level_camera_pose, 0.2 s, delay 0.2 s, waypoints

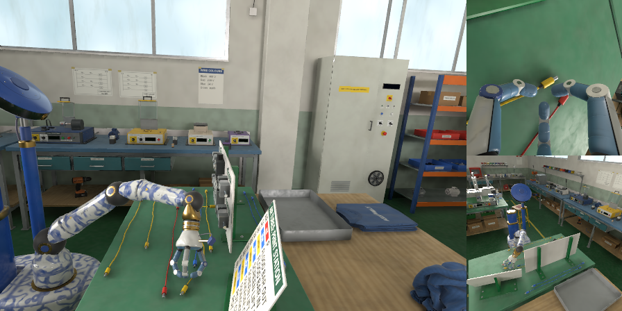R -125 615 796, 0 82 -58, -87 -28 -40, 26, tips 0 -21 132, 18 10 133, -19 11 133. Base. Camera 647, 1 24 97, 100 -4 0
R469654449500582442413472460026t500500500i500500500m500500500 B500500500

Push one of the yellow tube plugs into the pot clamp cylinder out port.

R469653449496582442411471465027t500499500
